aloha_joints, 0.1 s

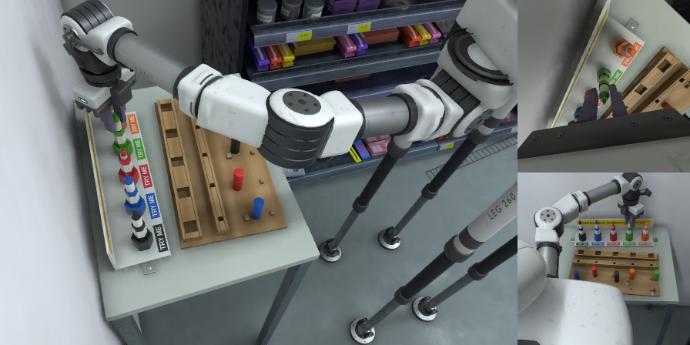R joints -15 102 97 68 76 89 -8, 836 -205 114, 0 1 -100, -70 -72 0, 22. Torso joints 636. Base. Camera 787 392 776, -25 -52 -82, -95 28 11
[-0.264, 1.784, 1.687, 1.194, 1.331, 1.552, -0.142, 0.20, 0.636, 0.000, 0.000, 0.000]

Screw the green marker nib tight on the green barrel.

[-0.266, 1.774, 1.671, 1.196, 1.349, 1.561, 0.142, 0.07, 0.636, 0.000, 0.000, 0.000]
